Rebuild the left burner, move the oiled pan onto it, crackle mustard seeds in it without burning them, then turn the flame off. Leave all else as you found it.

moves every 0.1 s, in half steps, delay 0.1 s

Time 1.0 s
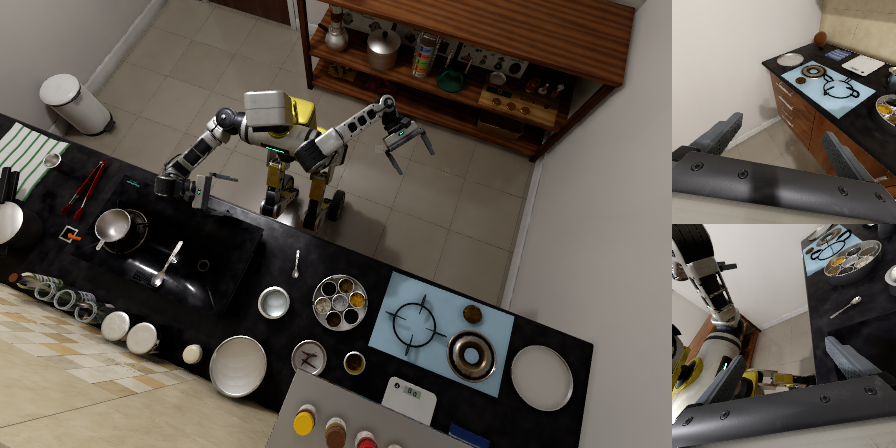C570 R412773373591542499482537409110e340805414 L568753394553549431416529455110e482728388

hold
R500496500 L500496500
R500484500e500484500 L500484500e500484500
R500468500e500468500 L500468500e500466500
R500454500e500454500 L500454500e500456500
R500446500e502448496 L500446500e500456502
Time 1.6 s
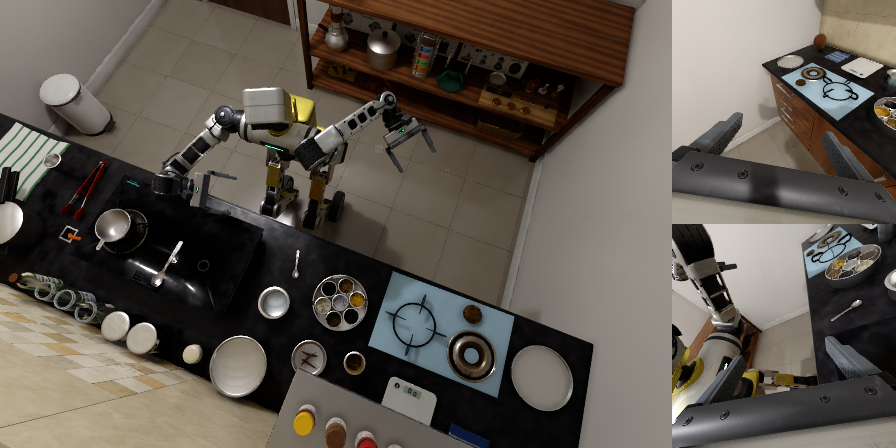C570 R412769373591542499482537409110e340802414 L568749394554549431416529455110e482725388

R500450500e500452498 L500450500e500458502
R500458500e500460500 L500458500e500458500
R500458500e500458500 L500458500e500458500
R500458500e500458500 L500458500e500458500
R500460500e500460500 L500460500e500458500
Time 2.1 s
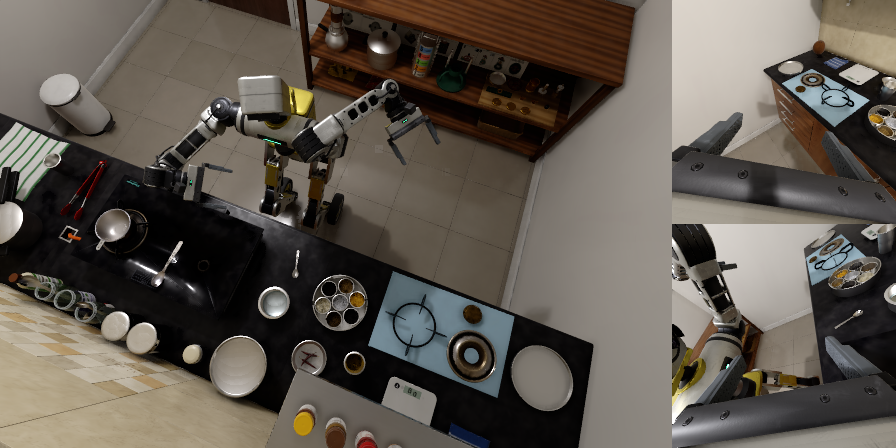C570 R412755373591542499482537409110e340789413 L568735394553549431416529455110e482713388

R500462500e500460502 L500462500e500458500
R500468500e498466504 L500468500e500458498
R500482500e498480504 L500482500e502472498
L500496500
hold
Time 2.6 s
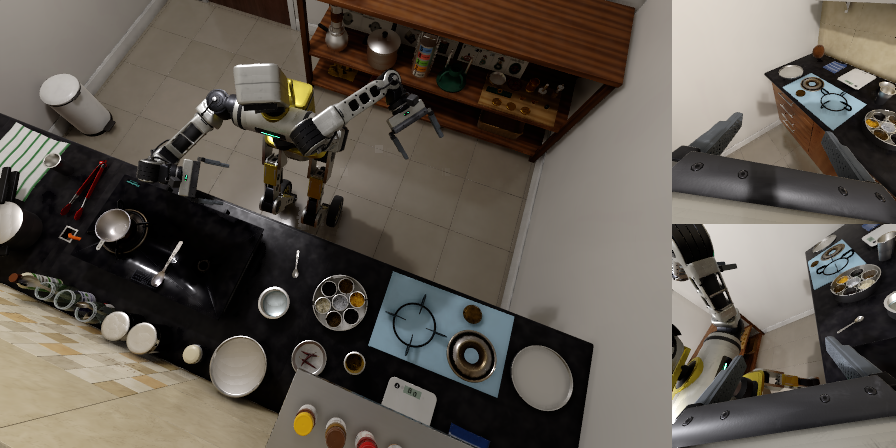C570 R412748373591542499482537409110e340780414 L568728394554548431416529455110e482703388

hold
hold
hold
R500500500 B498500504
B493500514
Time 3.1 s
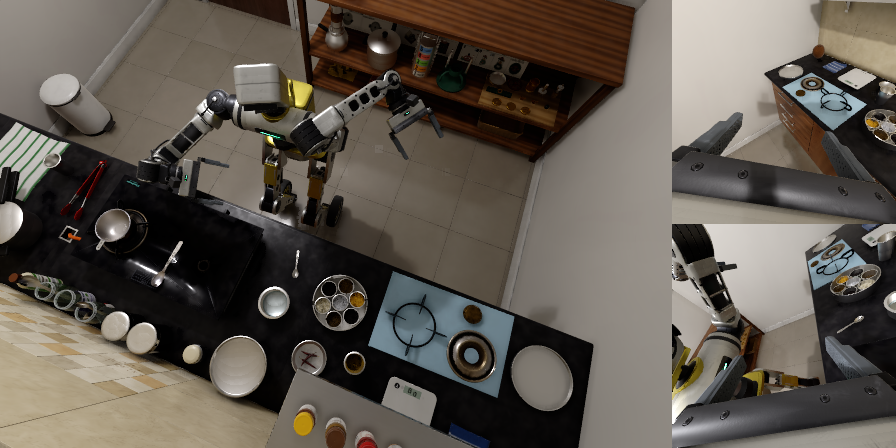C570 R412748373591542499482537409110e340780414 L568728394554549431416529455110e482703388

B487500526
L502500504 B481499539
L502500504 B475499550
R502500500 B470498559
B466498567
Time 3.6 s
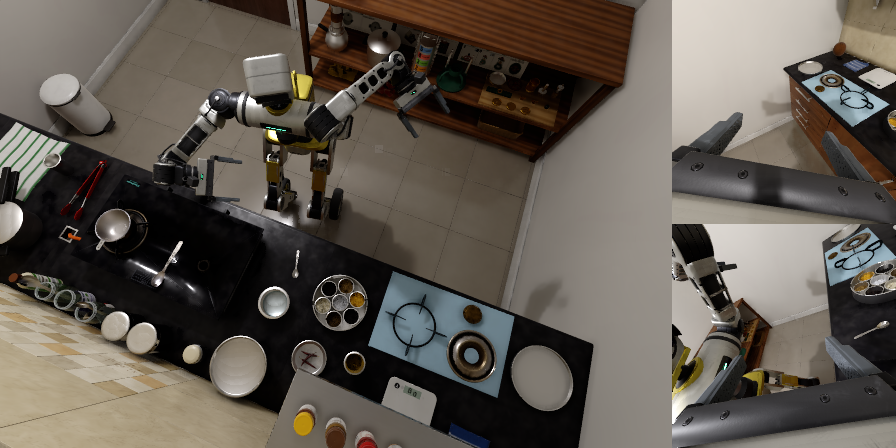C570 R426748378590542511494537407110e347780410 L578728419562549439422529444110e492703399

B464498573
L500500502 B462498577
B461497578
R500498502 B461497578
B463497575
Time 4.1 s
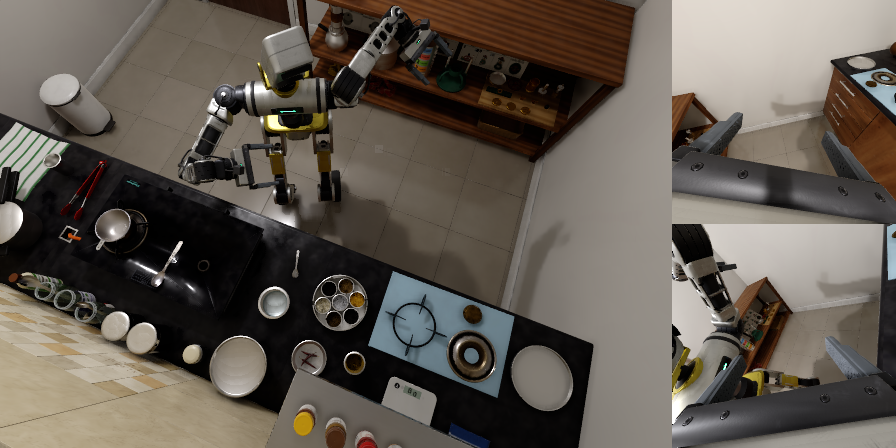C570 R450748392584542533517537409110e368780403 L587728470575549456438529427110e510703432

B466497570
B469498563
B473499555
B478499545
R498502498 B483499534
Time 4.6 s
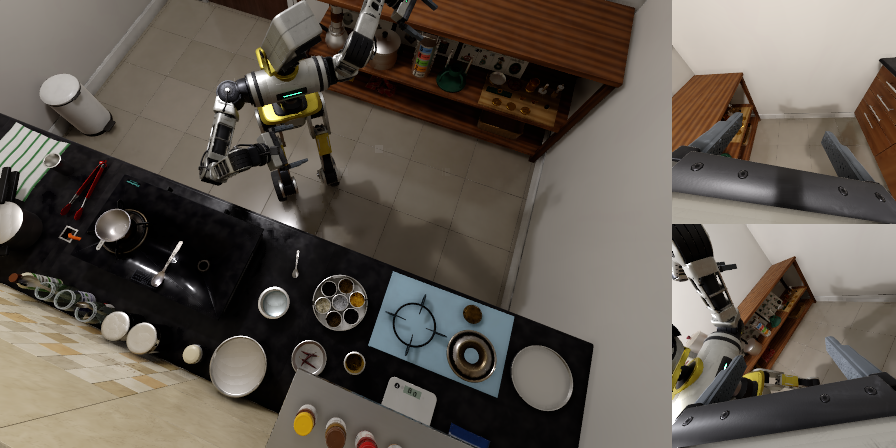C570 R471748413573542554541537417110e387780402 L583728524584549477460529413110e518703465

L500498496 B489500521
R498500498 B496500509
R500500498 L502500494 B505500505
B516500508
B527501515
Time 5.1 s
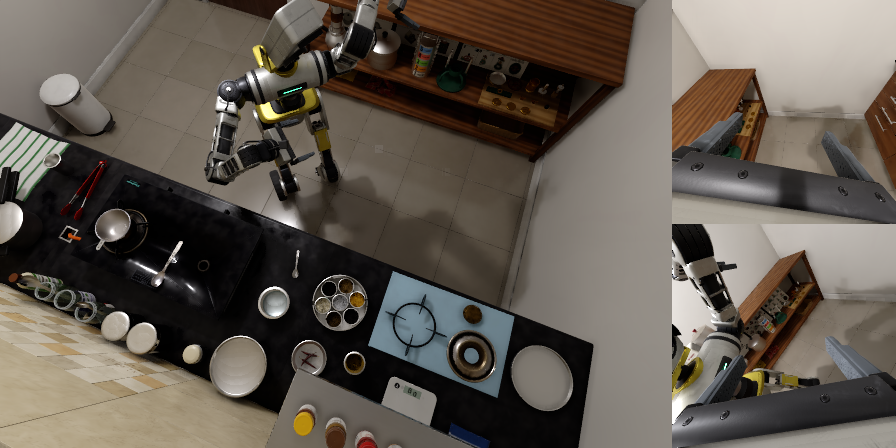C570 R474748417570542558545537419110e393780401 L580728534586548482465529411110e519703473

B537501521
L502500500 B546501527
B554501531
R502500498 B560502534
B565502537
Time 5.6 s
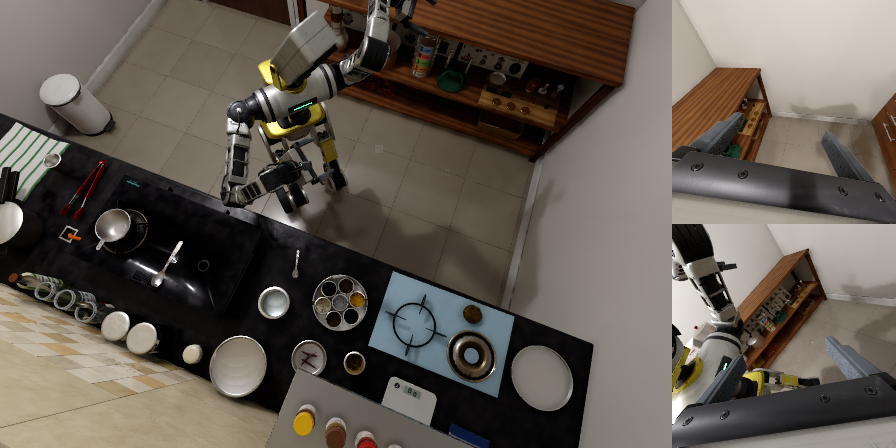C570 R492748398564542564553537424110e410780378 L586728525587548490473529408110e529703460

B568503539
B568503539
B566503538
B563502537
B559502534
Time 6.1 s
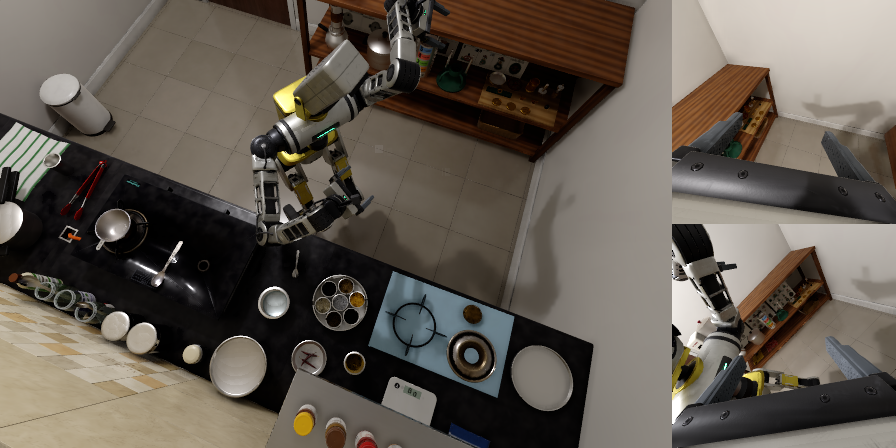C570 R523748373554542573563537432110e444780342 L598728512587549502486529405110e550703440

B553501530
B545501526
B535501520
B524500514
B513500508
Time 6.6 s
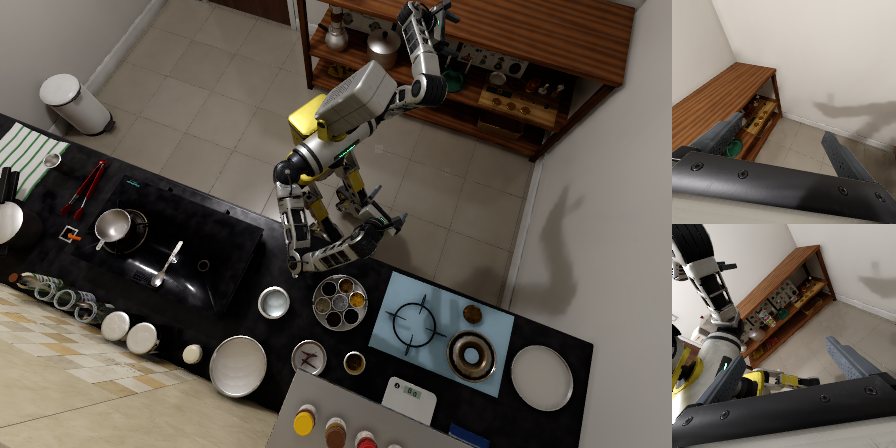C570 R546748359547542578569537438110e472780318 L607728504587549511496529404110e568703427

L498500500 B504500502
B500500494
B500500485
B501500477
R498500498 B501500469
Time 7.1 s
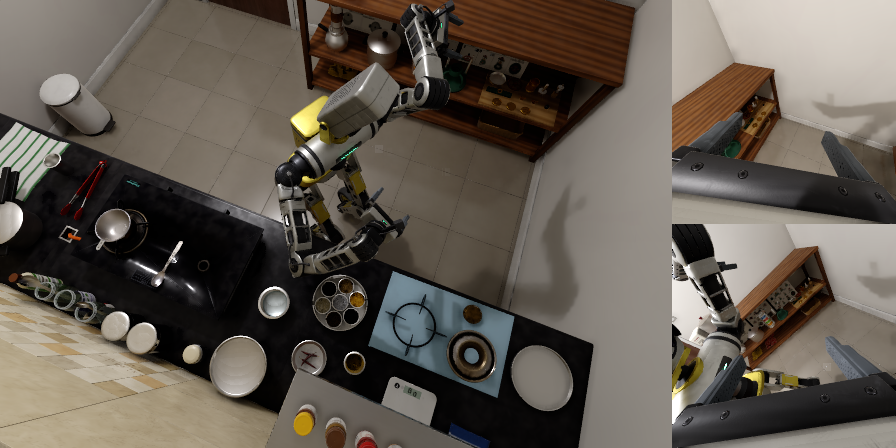C570 R546748356548542577568537437110e474780316 L610728500587549509494529404110e570703424

R498500498 B501500461
B501500454
L500500498 B501500447
B501500441
B501500435
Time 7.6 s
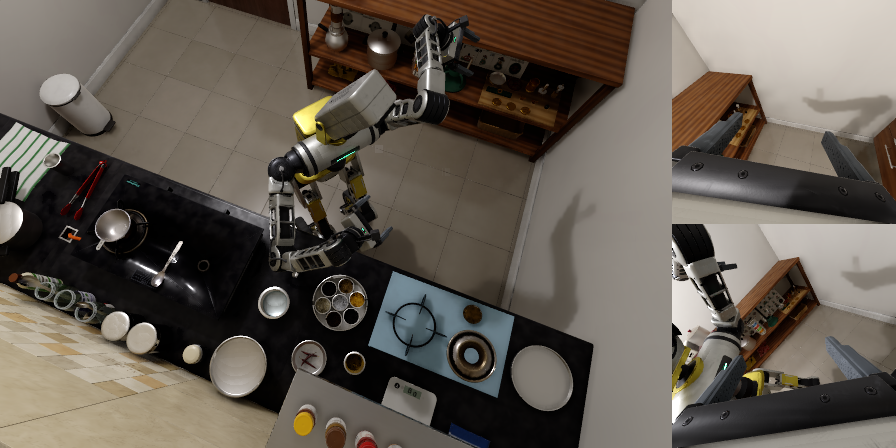C570 R532748348560542568557537427110e456780320 L620728480587549495478529407110e568703412

L500498498 B501500431
B501500426
R498500500 B501500422
L500500500 B501500419
B501500417
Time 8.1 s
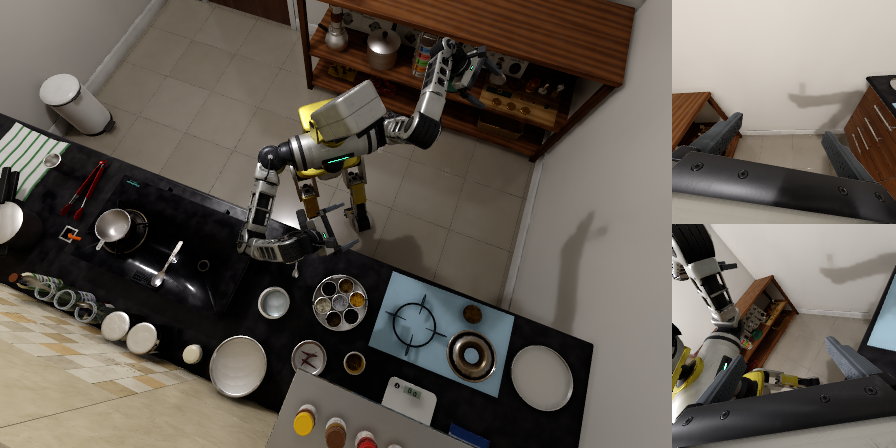C570 R509748341576542549535537414110e429780333 L628728444583549472454529416110e560703393

B501500416
B501500415
B501500415
B502500416
B502500419
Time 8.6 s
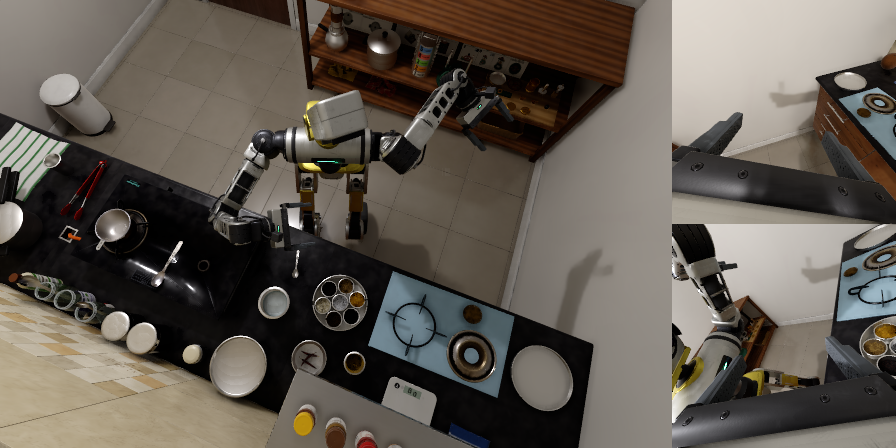C570 R480748340588542523507537407110e401780358 L625728401570549448431529434110e545703374

B501500422
B501499425
B501499429
B501500434
R502500500 B501500439
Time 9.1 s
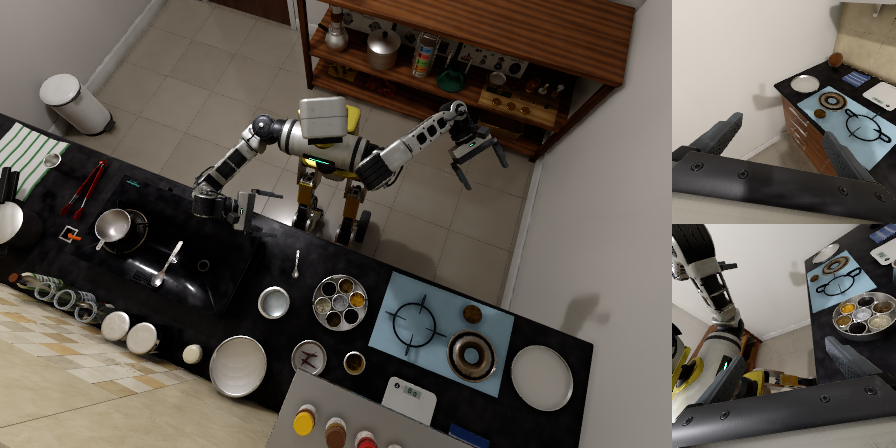C570 R455748347591542498481537409110e384780386 L611728365553549430415529456110e527703361

B501500445
L500500502 B500500452
B500500460
R502500500 B500500467
B501500475
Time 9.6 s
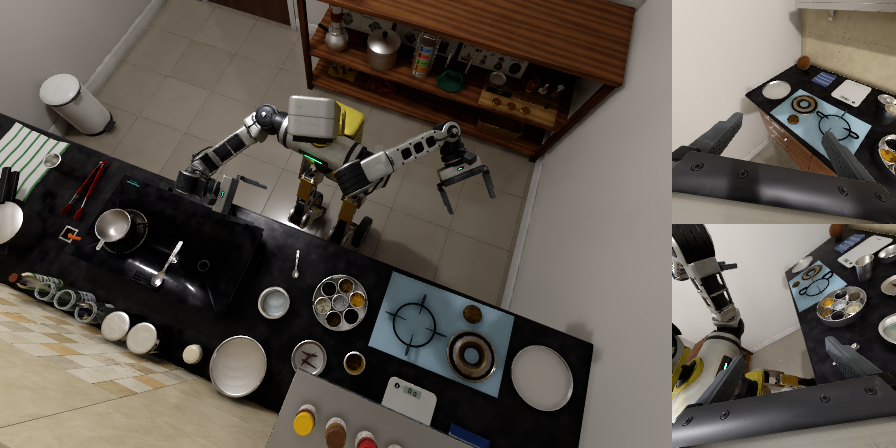C570 R440748355589542482465537414110e378780408 L598728345539549422408529472110e513703356

L500500500 B501500483
R502500498 L502500502 B500500492
hold
hold
hold
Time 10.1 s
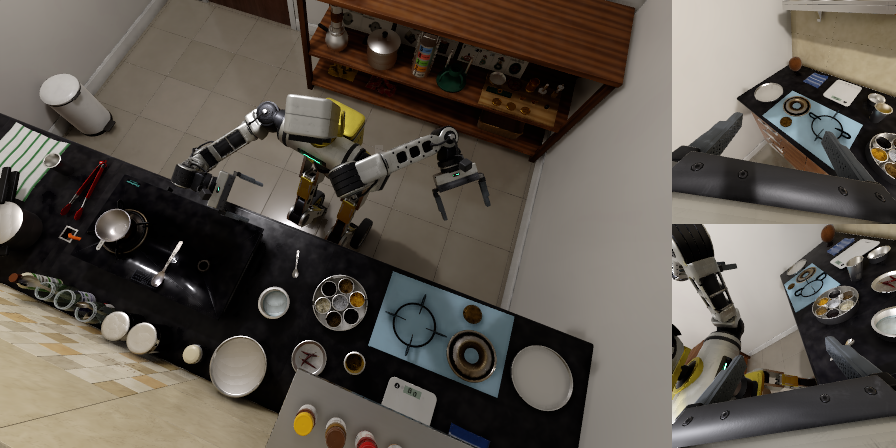C570 R438748357588542478461537416110e377780414 L594728341536549420407529476110e509703355

hold
hold
hold
L500502502
L502504504504498502500
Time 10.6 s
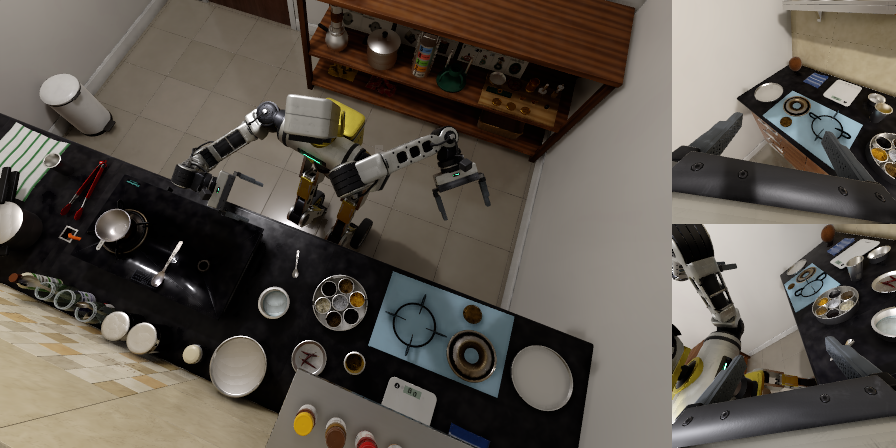C570 R438748357588542478461537416110e377780414 L594728341536549420407529476110e509703355

L506508508508494504500
L510514512512492508500e511508480
L513518518516488509500e517510473
L515522525520484511500e519512469
L515524533524482511500e523516465
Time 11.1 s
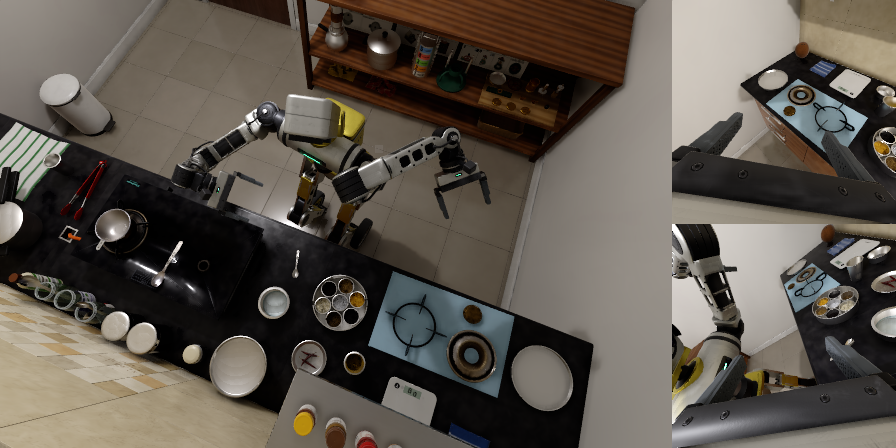C570 R438748357588542478461537416110e377780414 L596731344538559429408526472110e511704351

L518526539527478513500e529520461
L518524547531472515500e532524459
L516522555535466517500e536528455
L512516564539462519500e540532452
L509510572541456518500e546536452
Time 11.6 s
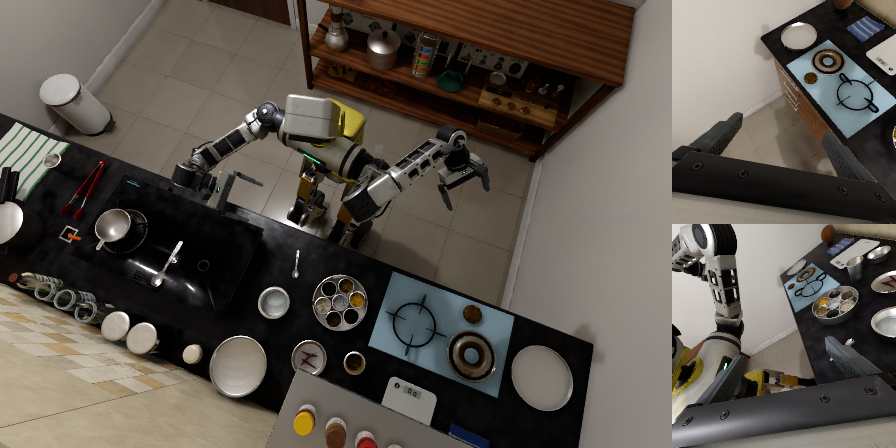C570 R437748357588542478461537416110e377780414 L601737357543580458413524456110e519710341

L503502580543450516500e550544452
L493492586547442514500e554550454
L483478591548436512500e558554456
L471462587550430508500e565558460
L459448582552422504500e571562465
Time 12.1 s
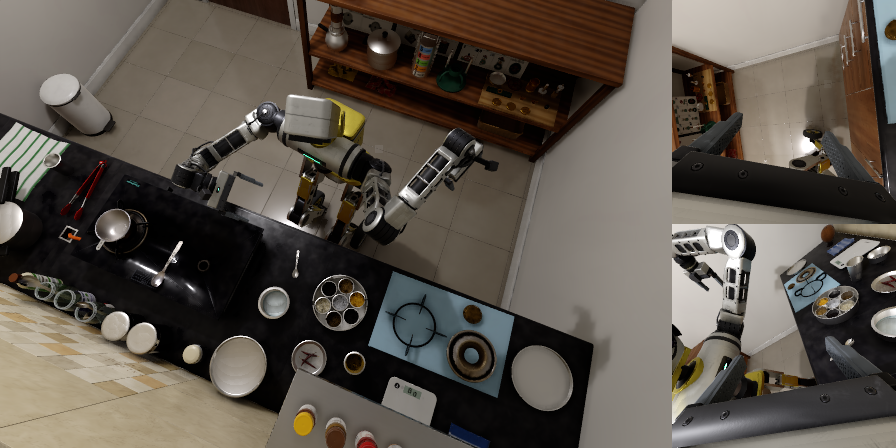C570 R437748357588542478461537416110e377780414 L600736377539592510436535432110e532721329

L443432572556416500500e575566471
L428418557558412496500e579564481
L415408533562408490500e584564491
L404400508565402485500
L399396476569400483500
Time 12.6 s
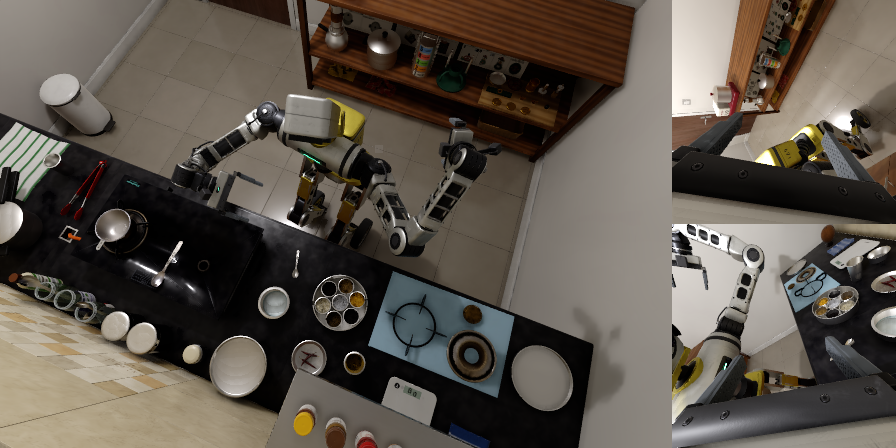C570 R437748357588542478461537416110e377780414 L581714394500564577502577436110e552738322

L400396442573398481500
L406404406577396483500
L423416373581394485500e590542545
L450432346582396489500e584534553
L479450327580398493500e576530559
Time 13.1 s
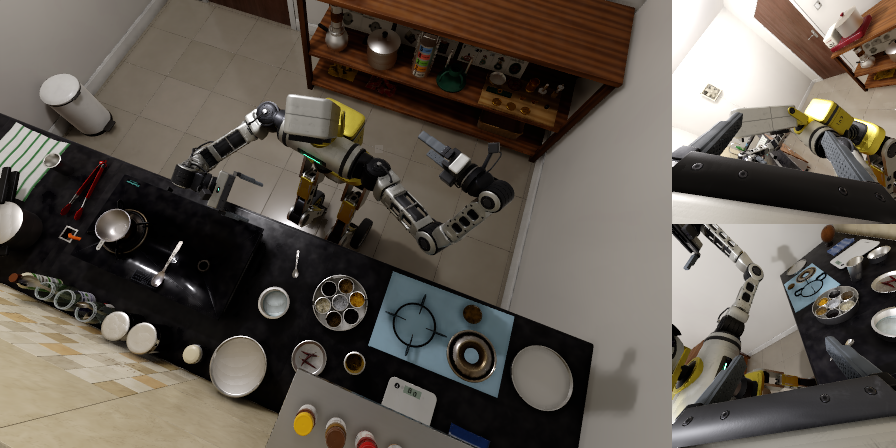C570 R437748357588542478461537416110e377780414 L557689371430512570540589524110e576752329

L507474314576400497500e570520561
L535498309570402499500
L561522310566404501500
L585548315562406500500
L603572318560408498500e538512555
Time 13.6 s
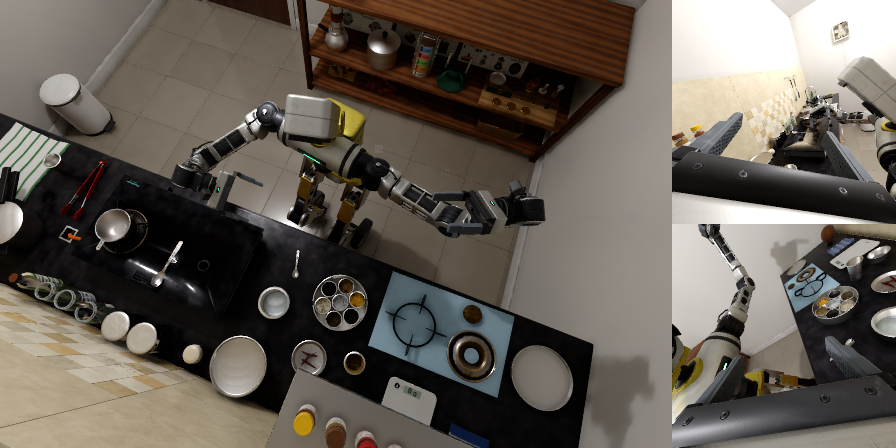C570 R437748357588542478461537416110e377780414 L565688321401492488486546588110e593757345

L613598322560408496500e534512549
L618620329560412492500e526512541
L608634346558420492500e517510529
Re502500498 L589636365554428494500e511506520
L570636381550436496500
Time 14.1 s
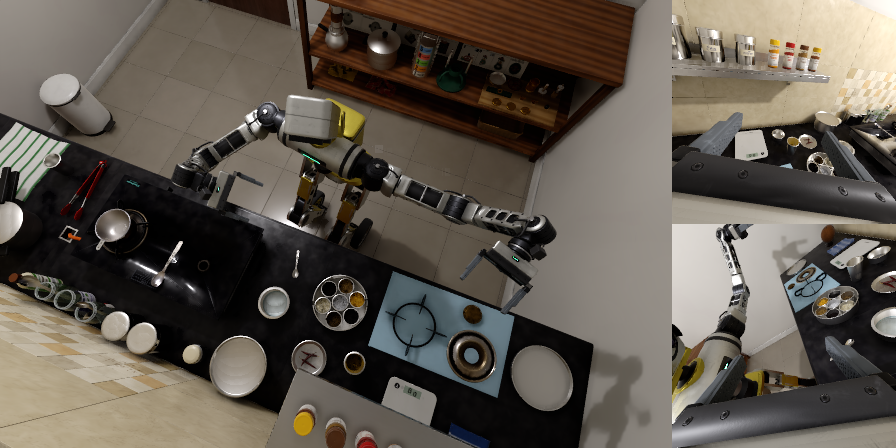C570 R438748357588542478461537416110e377780414 L591714281432519429428507570110e600760356

L550630394544444498500
L538630406538450499500
L529626419530454499500
Re502500500 L526624435524458497500e498504496
L524618449520464495500
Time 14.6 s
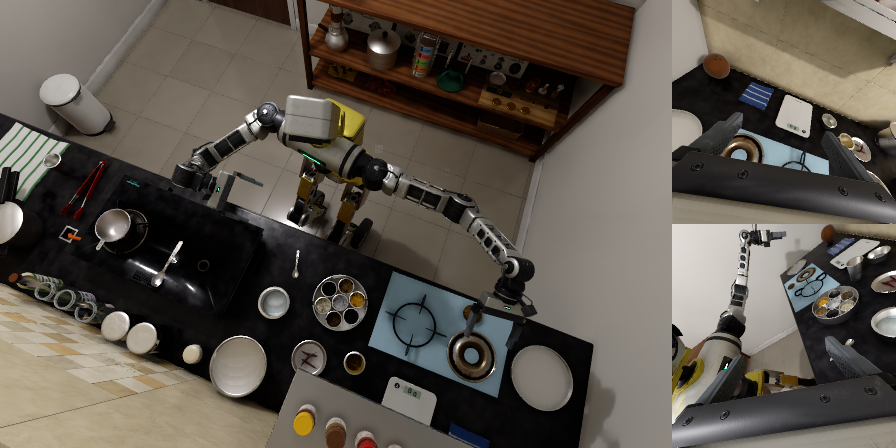C570 R437748357588542478461537416110e377780414 L605750254473551418404489525110e601760357

L522610459516468495500
L527606469514472493500
L525596479510476492500
L524588487508480492500
L522578495506482494500
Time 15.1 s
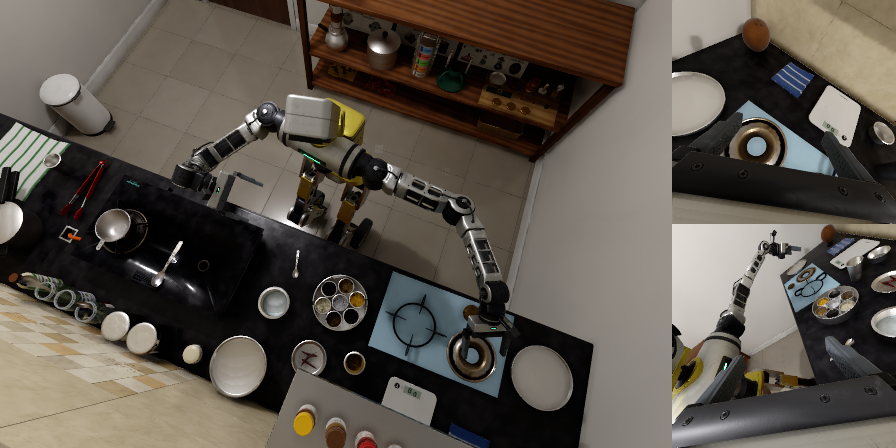C570 R437748357588542478461537416110e377781414 L613781244501564423400493493110e601761356

L520568499506486494500
L518560501504488496500
L516550501504490496500e502508498
L514540503504492496500
L510528504
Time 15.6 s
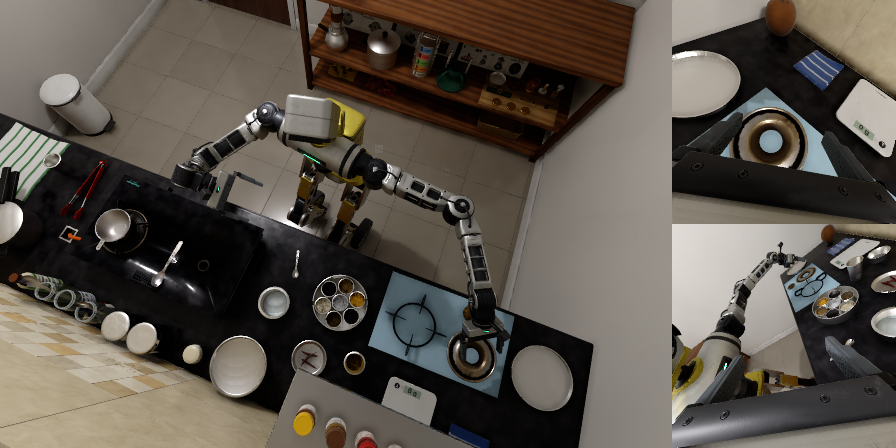C570 R437748357588542478461537416110e377780414 L618798244513567427402498481110e600761356

L508522504502498498500
L504512502500498498500
hold
hold
hold
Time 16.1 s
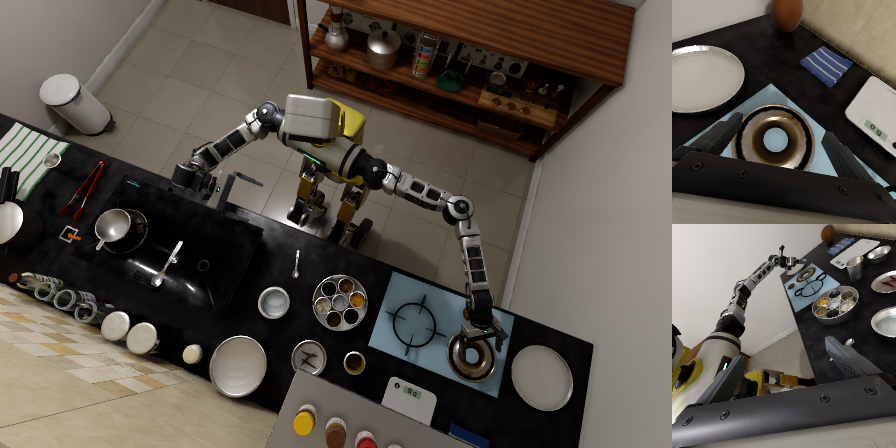C570 R437748357588542478461537416110e377780414 L619801244516567427402500479110e600762356

R482504503500510502500 L502508500500500500460
R460510504500520506500 L502518502500500500460
R440514508502528508500 L500526502500500500460
R428518509502534510500 L500530500500500500460
R422520509500538510500 L500528500502500500460
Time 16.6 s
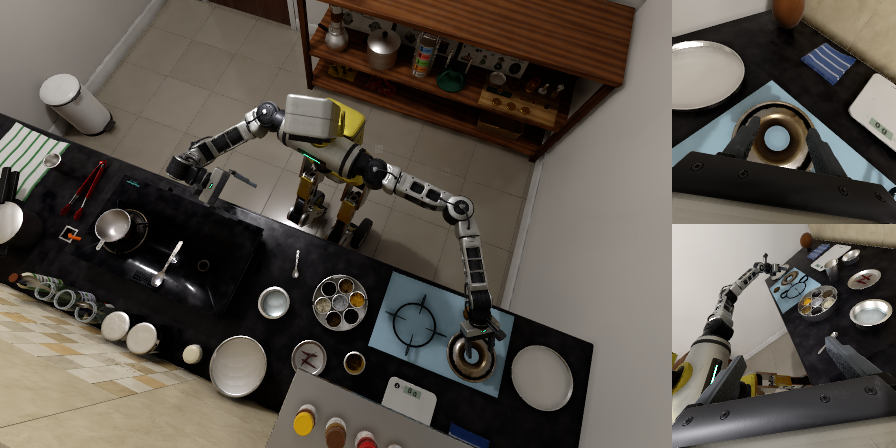C570 R428750358582546465447536423110e374780421 L620806245516567427402500479049e600762356

R422518509500538510500 L500522502502500500479
R422518511502538510500 L500512500
R420518511502538510500
R420520511502538510500 L500500500
R420520511500538512500
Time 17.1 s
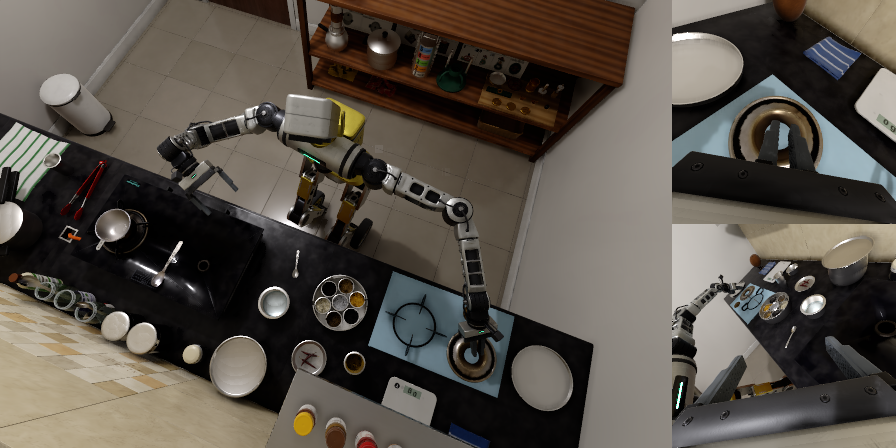C570 R407755361560553440421530447110e368780440 L620809244516567428402500479014e600762355

R420518513500538512500
R418518513502538510500
R418518513502538510500
R418518513502538510500
R419518515500538510500
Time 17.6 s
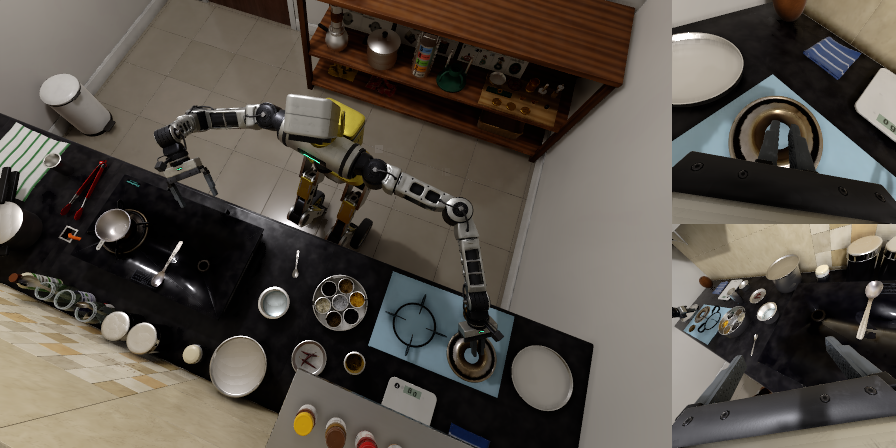C570 R388760364534558426406523476110e367777457 L620809245516567428402500479014e600762355

R419518515500538510500
R419518517502538512500
R419516517502538512500
R419516517502538510500
R419518517500538510500
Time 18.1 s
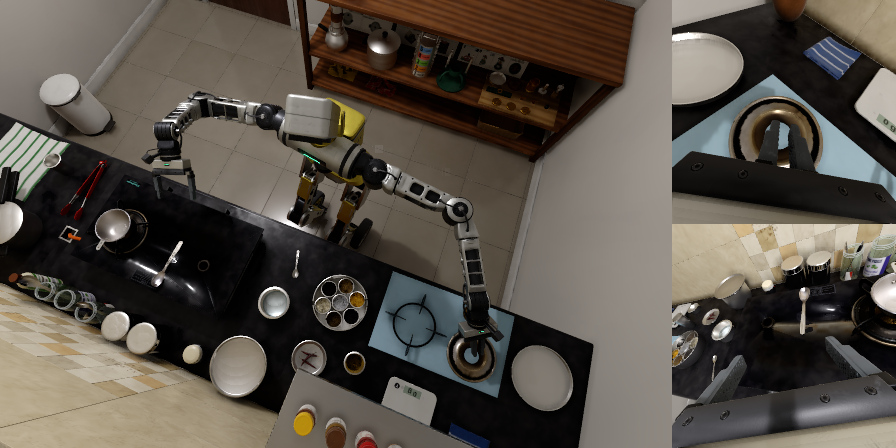C570 R366764368501561421401514510110e369773471 L620809245516567428402500479014e600762355

R419518519500538510500
R419516519502538510500
R419516519502538510500
R423516519502538510500
R433514519502532510500
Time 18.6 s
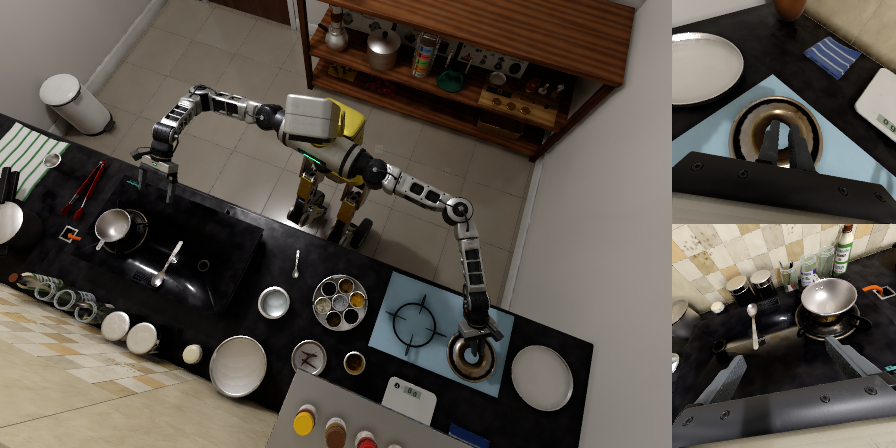C570 R342769374465560428411504546110e371770476 L620809245516567428402500479014e600762355

R449510516500526508500
R470506509
hold
hold
hold
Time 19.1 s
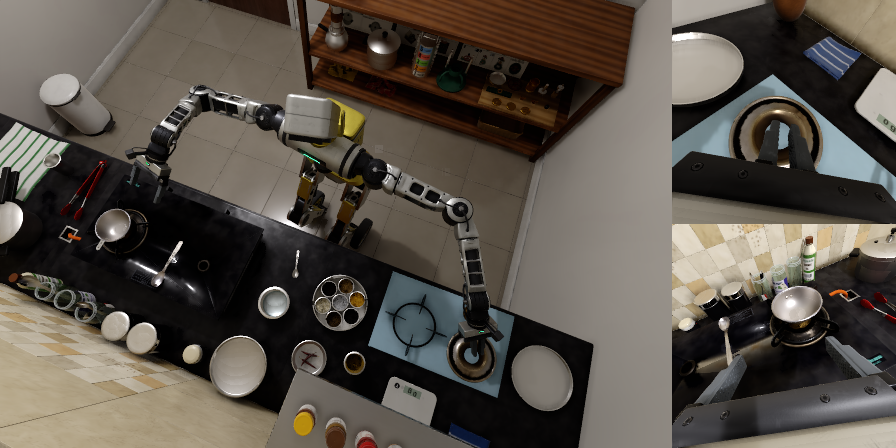C570 R333771376452559434419500559110e371770476 L620809245516567428402500479014e600762355

hold
L502528492
L503556484498502500500
L503562482
L504550488
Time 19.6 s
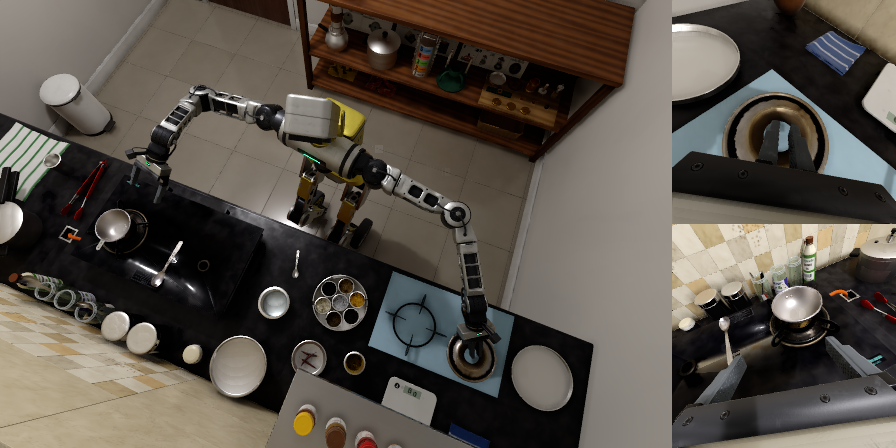C570 R333771376453559434419500559110e371770476 L620817242515567427402500480014e598763352

L502538492
L502530494
L500516498
hold
hold
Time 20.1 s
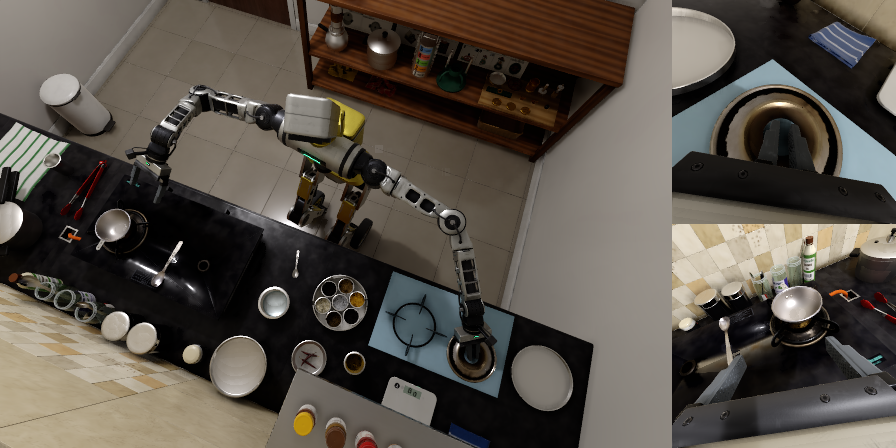C570 R333771376453559434419500559110e371770476 L621824241515566427402500480014e595765347

L500506500502502500500
hold
hold
L498506500502500500521
hold
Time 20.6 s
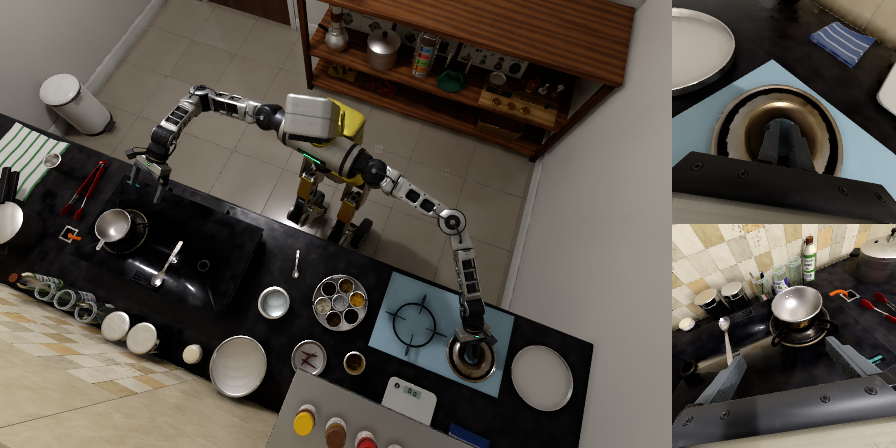C570 R333771376453559434419500559110e371770476 L621824241515566427402500480014e595765347

hold
hold
L498504500
L498494500
L498482500
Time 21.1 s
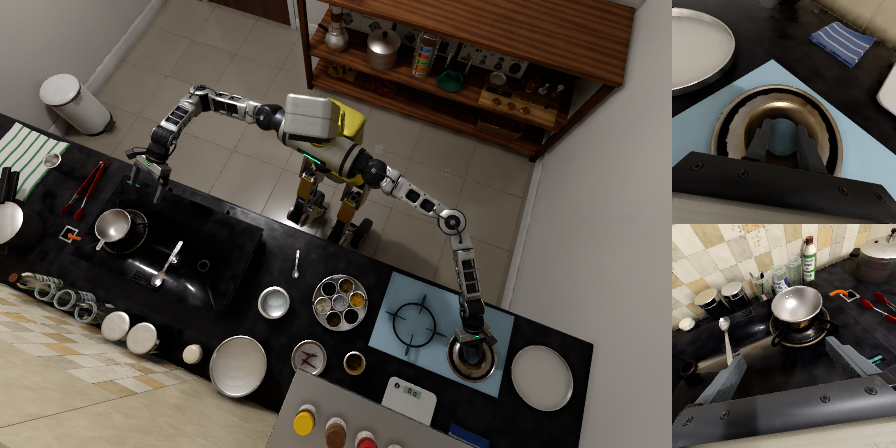C570 R333771376453559434419500559110e371770476 L621824241515567427402500480033e595765347

L500472500
L500470502
L500480500
hold
hold
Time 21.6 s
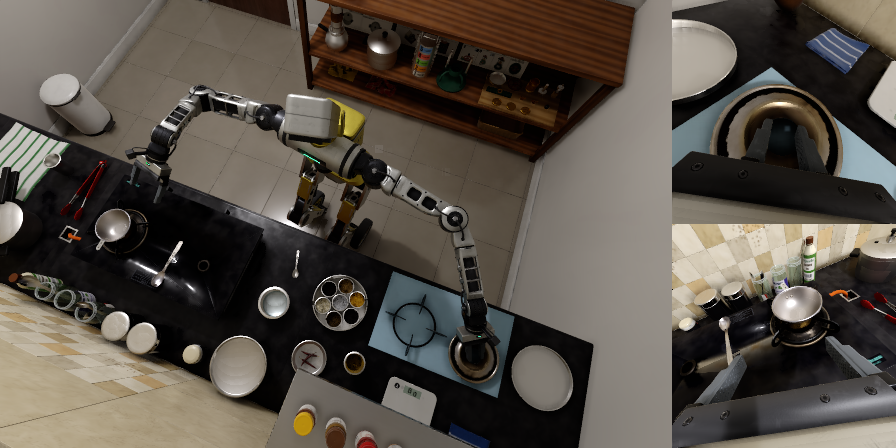C570 R333771376453559434419500559110e371770476 L621818241515567427402500480033e597764349

hold
R500498500500502500500 L500472500
L498444502
L486418505500502500500
L468412509500508500500
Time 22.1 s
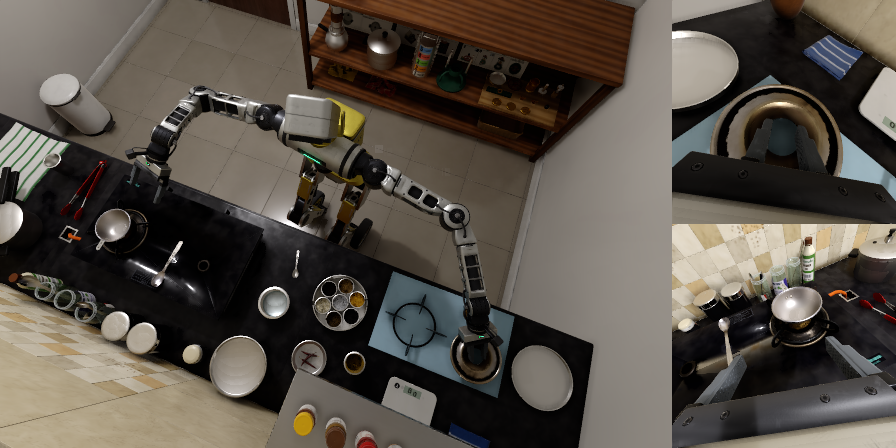C570 R333771376452559435420500560110e371770476 L620811241515567427402500480033e597763350

L437430516500514500500
L409460523500520500500e521498535
L393478526498522500500
L389484528498522502500
L387488530500524502500
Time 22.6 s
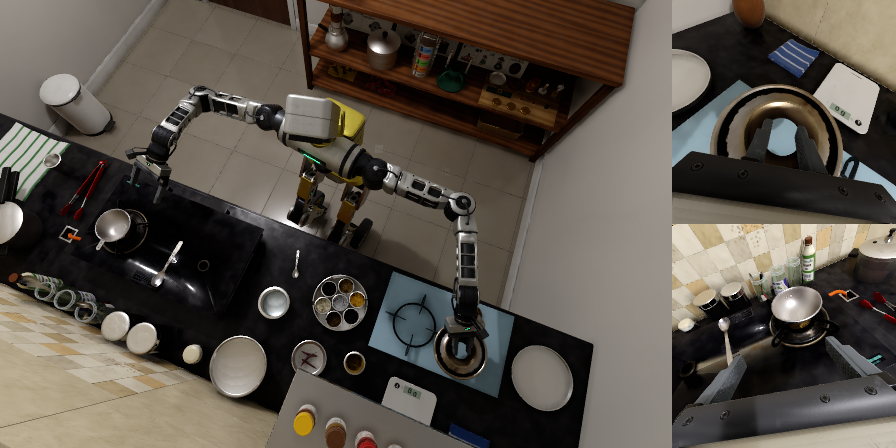C570 R333771376452559435420500560110e371771476 L599797246504566425400500495033e602761359

L387488528502524500500
L387490528502524500500
L389488528500524502500
L389486530500524502500e500508496
L389486530500524500500
